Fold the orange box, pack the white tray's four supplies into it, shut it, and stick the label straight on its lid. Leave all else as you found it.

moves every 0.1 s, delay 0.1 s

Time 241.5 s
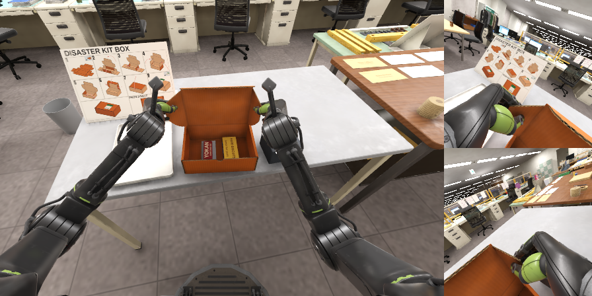C550 R532595370458553574587500550000t517537623i520552626m504551625r487563621l473549609e568616273 L463595372543553573586501448000t514462623i522450625m503447626r487440620l472452608e415606279 E500550

R481499497500510500500e488492514 L520499497500490499500
R479499498500508500500e489491515 L521499498500492499500
R477499499500506501500t498513495r500499500e490490516 L522498500500494500500t503492498i498513495m502511495l500496502
R478500500500503501500e493490514 L522499500501496500500i498513496
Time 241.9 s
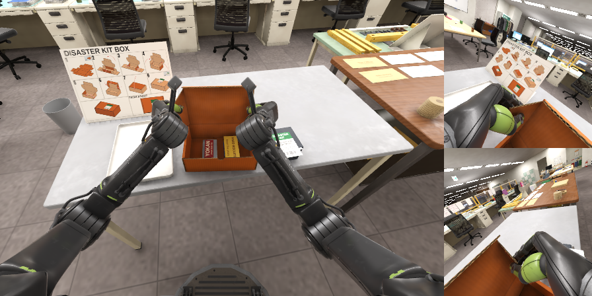C550 R527595370471553580594499535003t518537623i520556627m504553625r487562621l473549609e563612279 L468595372532553578593500462000t517458622i522444626m502444627r487440620l472457607e425607283 E500550

R484503495502500501500t497513495r500499500e499497504 L517503495502499500500i498515494m502514493l500493503
R491507488503498501500 L509507488504501500500t499492497m501508496l502499500
R493510483504497501500 L508509484505503499500t498492497
R493511483504497501500t497512496i500483494m500499500r500499500 L507510484504503499500e491508486
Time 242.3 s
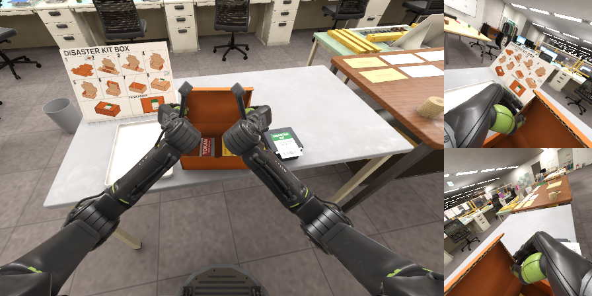C550 R524597366473549583595498532003t517536623i520556627m504552625r487561621l473549609e564614278 L471597368529549582594502465001t518461623i522443627m503447626r487440620l473451609e427610280 E500550

R493512484504496500500 L507512485504503500500e491507487
R494513485504496500500 L506513485504503500500
R494514485504497501500t499512496m500496498r500499500 L506514485504503499500
R495514486504497501500 L505515486504503499500
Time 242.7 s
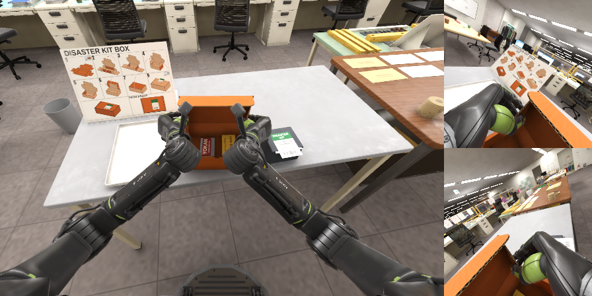C550 R524600361473543586595495532004t515536623i520556627m504552625r487560621l473549609e567617273 L470601363529543585594505465001t517462623i523443627m503448626r487440620l473451609e424612276 E500550

R495515487504497500500 L504516487503503500500
R496515487504497500500 L503516488503502500500t499492497i497517493
R498515488504497500500 L502517489503502500500
R499515489503497500500t500513496m500499500r500499500 L501517489503502500500i497518493
